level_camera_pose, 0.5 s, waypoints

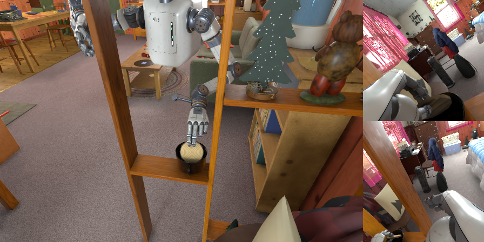R -278 189 742, 77 58 -26, -34 3 -94, 96, tips 15 -12 123, 21 106 124, 4 106 125, -13 107 122, -28 104 102. L 33 514 575, -8 85 -52, 9 53 84, 3, tips 15 -39 123, 23 -57 125, 6 -57 125, -10 -43 56, -22 -42 51. Camera 1270, -1 58 81, 100 1 0
R431547435577558474466503406096t500500500i500500500m500500500r500500500l500500500 L508629394492585448509553584003t500500500i500500500m500500500r500500500l500500500

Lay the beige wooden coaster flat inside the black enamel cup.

L508638394492585448509553584000t502487495i498508497m500507497l501501501
